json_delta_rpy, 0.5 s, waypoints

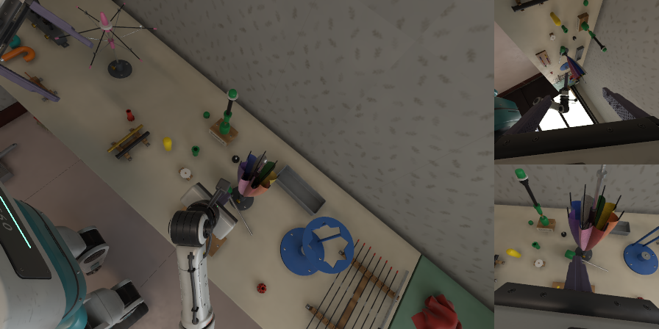R 502 -122 204, 57 16 -81, 15 -98 -9, 0. L 350 270 410, 47 -81 -35, 85 30 43, 128. Base. Camera 302 -236 935, 39 19 -90, 75 -63 19

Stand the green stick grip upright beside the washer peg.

{"right": {"position": {"x": -15.1, "y": -18.0, "z": -29.7}, "rotation": {"roll": 8.0, "pitch": -2.0, "yaw": -3.2}}}
